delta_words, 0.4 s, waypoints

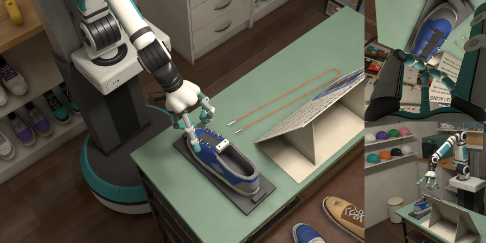R -26 929 650, 42 87 -25, 87 -31 37, 18, tips 0 -17 133, 113 -37 129, 10 13 133, -10 13 133, -111 -36 131. Base. Camera 1114, -7 81 58, 100 8 0

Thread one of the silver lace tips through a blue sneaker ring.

R right 5 away 12 tipaway 4 cw 23 tipright 2 open 1t500500500i500500500m500500500r500500500l498499498 B500500500
